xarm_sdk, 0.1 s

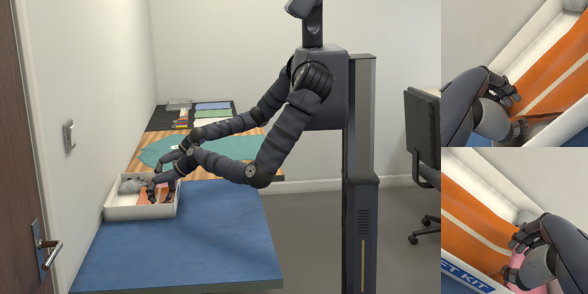R 627 -179 61, 19 2 -98, 97 13 19, 27, tips 15 26 124, 21 68 125, 4 68 125, -12 68 121, -27 70 109. L 620 33 53, 23 9 -97, -97 7 -23, 26, tips 15 -26 124, 21 -67 125, 4 -68 125, -13 -67 122, -27 -70 109. Base. Camera 247 1873 748, 7 -96 -26, -100 -6 -6
right.set_servo_cartesian([627.4, -178.9, 61.3, 169.0, 0.1, 97.7])
right.set_gripper_position(238)
right.move_thumb(15.1, 25.9, 124.3)
right.move_index(21.2, 67.8, 125.1)
right.move_middle(3.9, 67.8, 125.4)
right.move_ring(-12.2, 67.7, 121.2)
right.move_little(-27.2, 70.0, 108.8)
left.set_servo_cartesian([619.8, 33.1, 53.4, -166.9, 5.7, -92.8])
left.set_gripper_position(232)
left.move_thumb(15.3, -26.3, 124.4)
left.move_index(20.9, -67.3, 125.1)
left.move_middle(3.8, -67.9, 124.7)
left.move_ring(-12.9, -67.3, 121.8)
left.move_little(-27.3, -69.7, 108.9)
base.move(0.0, 0.0, 0.0)

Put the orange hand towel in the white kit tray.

right.set_servo_cartesian([625.2, -179.1, 70.1, 169.2, -0.4, 98.2])
right.set_gripper_position(237)
right.move_thumb(15.2, 25.6, 124.2)
right.move_index(20.7, 68.1, 125.1)
right.move_middle(3.8, 68.2, 125.5)
right.move_ring(-12.5, 67.3, 121.2)
right.move_little(-27.2, 70.1, 108.8)
left.set_servo_cartesian([616.2, 32.9, 62.2, -167.0, 5.0, -92.8])
left.set_gripper_position(231)
left.move_thumb(15.5, -25.6, 124.5)
left.move_index(20.9, -67.8, 125.1)
left.move_middle(3.7, -68.5, 125.3)
left.move_ring(-13.0, -67.5, 121.8)
left.move_little(-27.1, -69.9, 108.7)
